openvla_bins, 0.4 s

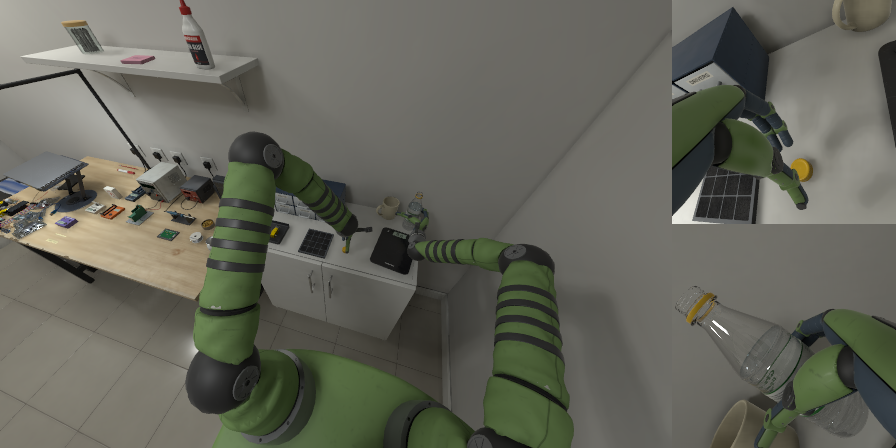R 341 -61 1071, -36 -56 74, 93 -27 24, 89, tips 15 -11 143, 23 93 144, 6 93 143. L 45 87 974, 1 72 70, 6 70 -72, 53, tips 15 -7 146, 23 -74 144, 6 -75 143. Camera 841, 0 -67 -74

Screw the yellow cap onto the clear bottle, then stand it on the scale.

128 128 128 129 128 128 173 128 131 128 128 124 128 128 124 128 128 128 128 128 128 128 114 128 128 128 128 128 128 128 128 128
